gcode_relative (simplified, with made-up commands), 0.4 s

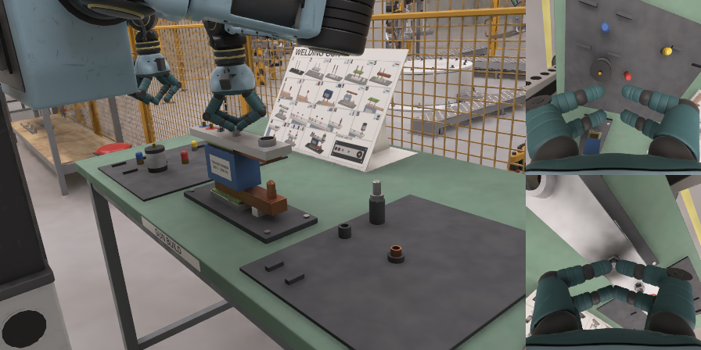R 345 11 151, 0 0 -100, -77 64 0, 3, tips 19 -9 109, 19 10 109, -19 5 107, -19 -5 107. L 335 378 164, 0 0 -100, 97 25 0, 18, tips 19 17 109, 19 -17 109, -19 -16 109, -19 17 109. Base. Camera -129 -778 381, 52 79 -33, 81 -58 -9

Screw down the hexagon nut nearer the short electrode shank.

T1 G91 G1 X2.0 Y-3.4 Z0.9 A-0.1 B-0.3 C-13.3 S7.4
T1 M100 (thumb) 0.0 -17.4 11.4
T1 M100 (index) 0.0 21.6 17.5
T1 M100 (middle) 0.0 18.0 14.1
T1 M100 (ring) 0.0 -18.4 14.4
T2 G91 G1 X0.0 Y-0.3 Z0.1 A0.0 B0.0 C0.0 S17.6
